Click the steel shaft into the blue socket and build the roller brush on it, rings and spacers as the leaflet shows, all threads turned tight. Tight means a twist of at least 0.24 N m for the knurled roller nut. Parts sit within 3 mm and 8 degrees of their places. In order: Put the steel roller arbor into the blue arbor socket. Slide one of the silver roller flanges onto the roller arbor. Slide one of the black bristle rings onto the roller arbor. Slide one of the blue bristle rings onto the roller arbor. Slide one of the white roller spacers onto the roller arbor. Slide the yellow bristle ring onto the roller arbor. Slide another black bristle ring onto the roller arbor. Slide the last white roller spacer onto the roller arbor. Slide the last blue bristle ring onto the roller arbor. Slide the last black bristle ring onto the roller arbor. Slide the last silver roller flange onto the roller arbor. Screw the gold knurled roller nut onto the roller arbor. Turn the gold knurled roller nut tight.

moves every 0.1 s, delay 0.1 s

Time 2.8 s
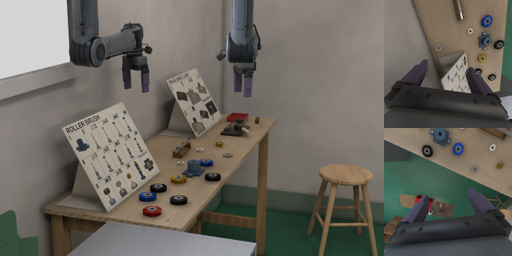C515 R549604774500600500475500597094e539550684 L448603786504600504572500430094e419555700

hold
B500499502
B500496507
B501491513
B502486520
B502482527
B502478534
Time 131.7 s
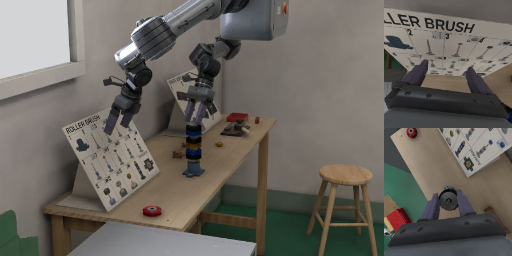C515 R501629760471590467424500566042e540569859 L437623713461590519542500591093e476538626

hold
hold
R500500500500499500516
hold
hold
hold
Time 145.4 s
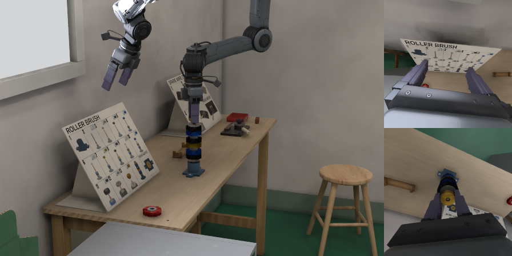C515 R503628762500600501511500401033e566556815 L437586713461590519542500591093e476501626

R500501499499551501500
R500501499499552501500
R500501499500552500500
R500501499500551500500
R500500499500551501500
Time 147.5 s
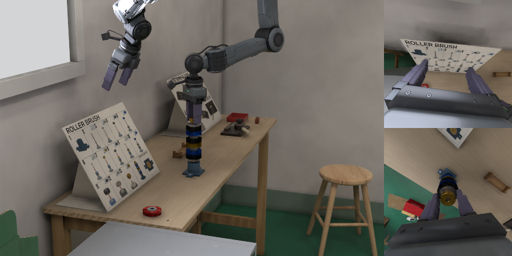C515 R503628762500600500449499586042e577556807 L437586713461590519542500591093e476501626

R500500501500448500500
R500500500500447499500
R500500500500447499500
R500500500500447500500
R500500500499448500500
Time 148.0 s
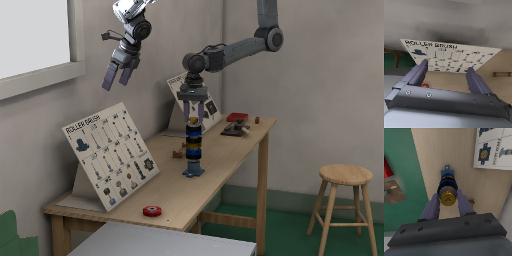C515 R503628762500600501400500502042e576556812 L437586713461590519542500591093e476501626

R499499500499448499500
R500499499500447499500
R500500500500448500500
R500501500500448500500
R500500500500447500500
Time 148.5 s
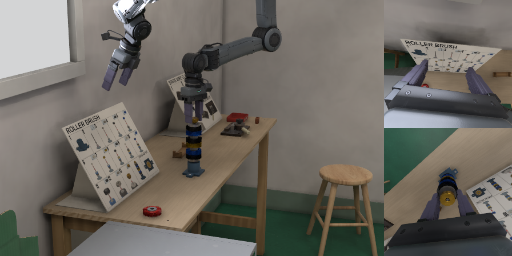C515 R503628762500600500446500416042e574556814 L437586713461590519542500591093e476501626

R500500500500447500500e488500502
R501500501500448499500
R500500500500448499500
R500500499500447499500
R499500500500447500500e477499505
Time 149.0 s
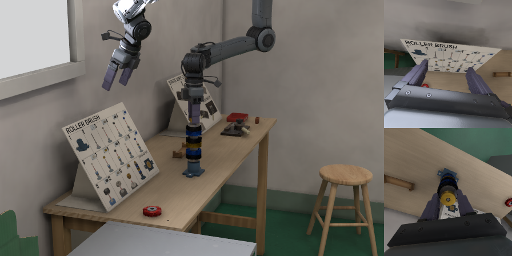C515 R503628762500600500534500406042e569556816 L437586713461590519542500591093e476501626

R500500500500448500500
R500500500500448499500
R500501499500448499500
R499500500500448500500
R500500501500447500500
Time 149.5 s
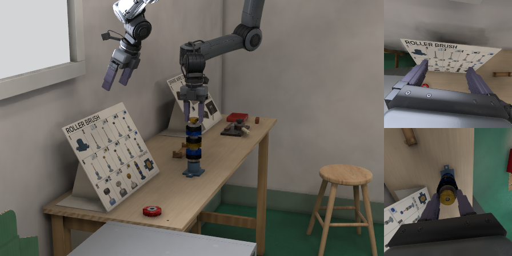C515 R503628762499600500600501490042e551554823 L437586713461590519542500591093e476501626

R501500500500447499500
R500500500500448499500
R500500500500448500500
R500500500500448500500
R500500500500448500500
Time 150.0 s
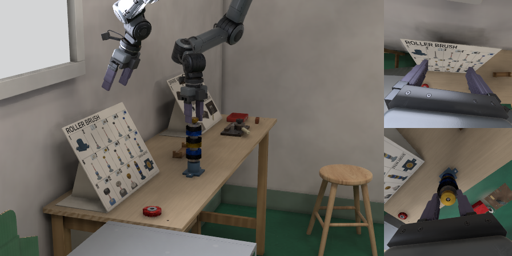C515 R503628762500600500568500573042e538548829 L437586713461590519542500591093e476501626

R499500500500447500500
R500500500500447499500
R500500499500447499500
R500500499500447500500
R500499500500447500460
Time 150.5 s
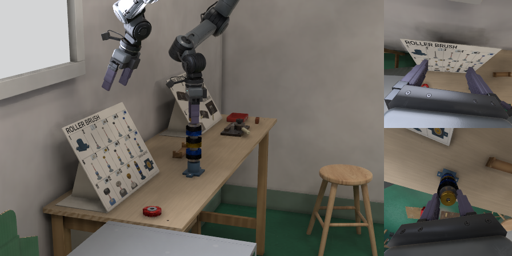C515 R503628762500600500473500596042e523540832 L437586713461590519542500591093e476501626

R500499500500447500460
R500500500500451500460
R500500500500470499500
R500500500500490499464
hold
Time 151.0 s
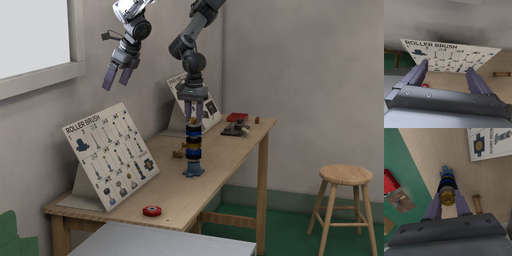C515 R503628762500600501409500541033e513532831 L437586713461590519542500591093e476501626

hold
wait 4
R500500500499523500500
R500500500499546500500
R500500500500553500500
R500500500500553500500
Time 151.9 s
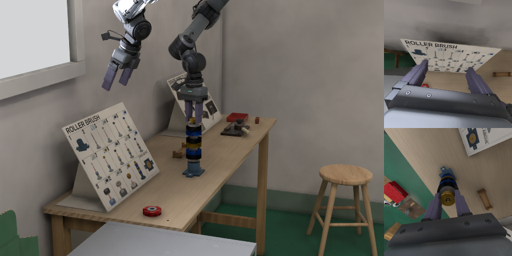C515 R503628762500600500435500576033e519537832 L437586713461590519542500591093e476501626

R500500500500553500500
R500500499500553500500e526517497
R500500499500553500500
R500500499500553500500
R500500499500553500500 L500500500
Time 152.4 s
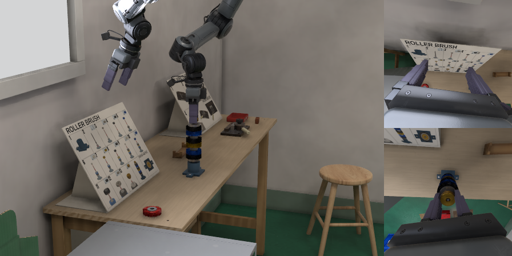C515 R503628762500600500521500598033e530544830 L437585713461590519542500591093e476501626

R500500499500553501500
R500500499500553501500
R500500499499553500500
R500500499499553500500
R500500499500552501500
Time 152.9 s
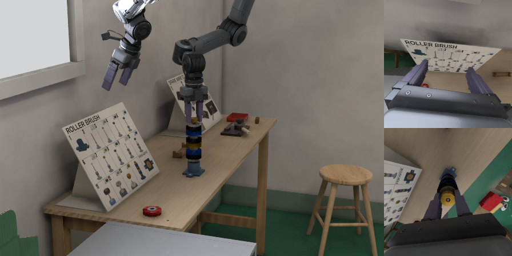C515 R503628762500600500594500533033e544551826 L437585713461590519542500591093e476501626

R500500499500553501500
R500500499500553500500
R500500499500553500500
R500500499500553501500
R500500499500552501500
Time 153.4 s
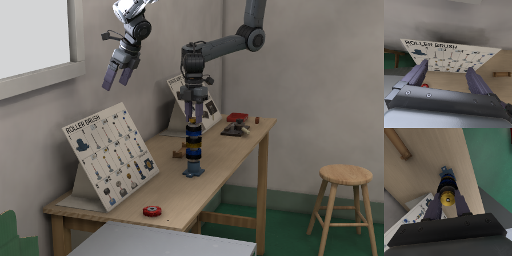C515 R503628762500600500570500429033e564556817 L437585713461590519542500591093e476501626

R499500499500552500500
R500500499500553500500
R500500499500553501500
R499500499500553501500
R499500500500552501500
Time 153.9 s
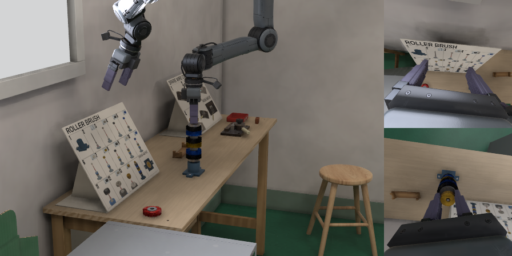C515 R503628762500600500486500401033e572556814 L437585713461590519542500591093e476501626

R500500500500552501500
R500500500500553500500
R499500500500553500500
R500500500500552501500
R500500500500552501500
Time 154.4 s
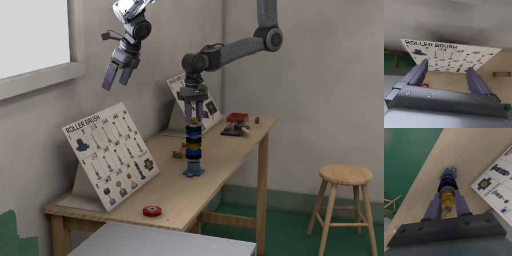C515 R503628762500600500408500460033e577556812 L437585713461590519542500591093e476501626

R500500500500553500500
R500500500500553500500
R500500500500552500510e499500495
R500500500500552500500
R500500500500549500500
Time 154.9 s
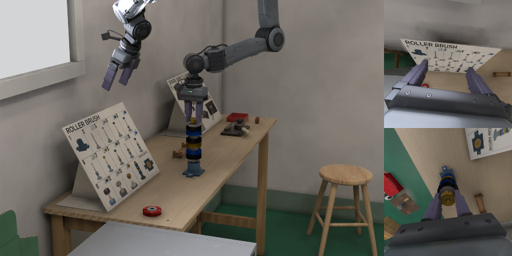C515 R503628762500600500418500557033e577556808 L437585713461590519542500591093e476501626

R500500500500530500500
R500500500501510500500
hold
hold
hold
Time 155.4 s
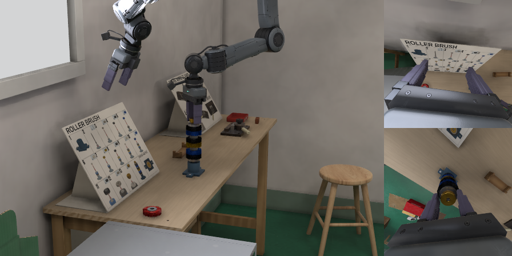C515 R503628762500600501454500589043e577556805 L437585713461590519542500591093e476501626

hold
R500500500500477500500
R500500500500454500500
R499500500500447500500
R500500500499447500500
R500499500499448500500
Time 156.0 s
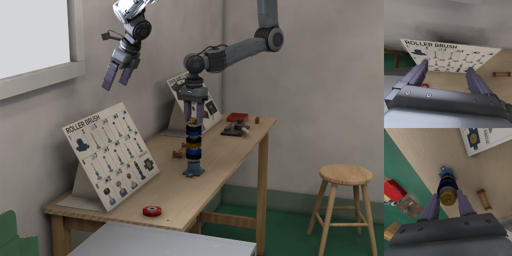C515 R503628762500600501414499551043e577556809 L437586713461590519542500591093e476501626

R501500500500448500500
R500500500500447500500
R499500500500447499500
R499500500500448499500
R500500500500448500500
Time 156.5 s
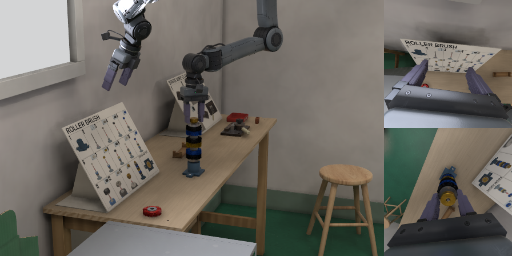C515 R503628762500600501412500452043e576556813 L437586713461590519542500591093e476501626

R501500500500448500500
R500500500500447499500
R499500500500447499500
R500500500500448500500e486501503
R500500500500448500500
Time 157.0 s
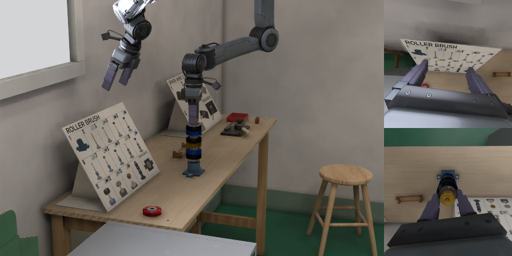C515 R503628762500600501495501400043e572556815 L437585713461590519542500591093e476501626

R500500500500448499500
R500500499500448499500
R500500500500447499500e476497506
R500500501500447500500
R500500500500448500500
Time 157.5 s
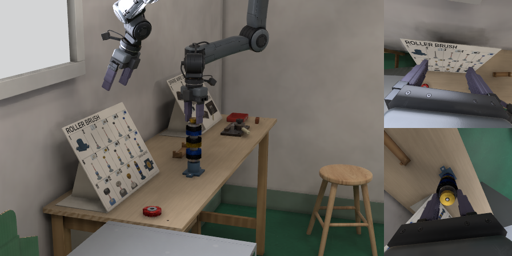C515 R503628762500600500582500443043e561556818 L437585713461590519542500591093e476501626

R500501500500448499500
R500500499500447499500
R500500500500447500500
R500500500500448500500
R500500500500448499500
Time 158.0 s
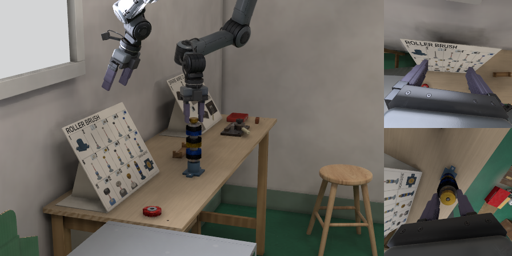C515 R503628762499600500591501541043e544551826 L437585713461590519542500591093e476501626

R500500500501448499500
R500500500500448500500
R500500500500447500500
R500500500500447500500
R500499499500447499500
